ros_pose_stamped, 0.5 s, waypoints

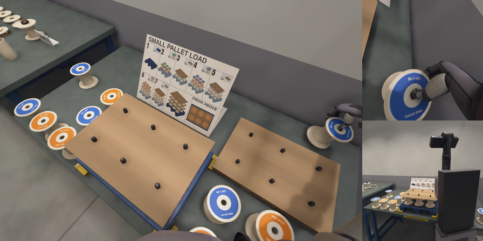R 511 -549 110, -10 -4 -99, 96 26 -11, 19, tips 13 16 105, 17 50 105, 3 44 105, -10 45 101. Base. Camera 123 2 634, 57 4 -82, 7 -100 0
pose: {position: {x: 0.5109, y: -0.5486, z: 0.1097}, orientation: {x: -0.607, y: -0.793, z: 0.048, w: 0.026}}
gripper: {position: 0.0190}
thumb: {thumb_x: 0.0129, thumb_y: 0.0157, thumb_z: 0.1046}
index: {index_x: 0.0171, index_y: 0.0502, index_z: 0.1047}
middle: {middle_x: 0.0030, middle_y: 0.0444, middle_z: 0.1049}
ring: {ring_x: -0.0103, ring_y: 0.0445, ring_z: 0.1013}
base: {forward: 0.0000, left: 0.0000, turn_left: 0.000}

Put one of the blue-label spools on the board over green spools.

pose: {position: {x: 0.4992, y: -0.4668, z: 0.2040}, orientation: {x: -0.611, y: -0.790, z: 0.047, w: 0.024}}
gripper: {position: 0.0035}
thumb: {thumb_x: 0.0128, thumb_y: 0.0289, thumb_z: 0.1017}
index: {index_x: 0.0169, index_y: 0.0453, index_z: 0.1029}
middle: {middle_x: 0.0040, middle_y: 0.0402, middle_z: 0.1029}
ring: {ring_x: -0.0098, ring_y: 0.0439, ring_z: 0.1013}
base: {forward: 0.0002, left: -0.0001, turn_left: 0.000}
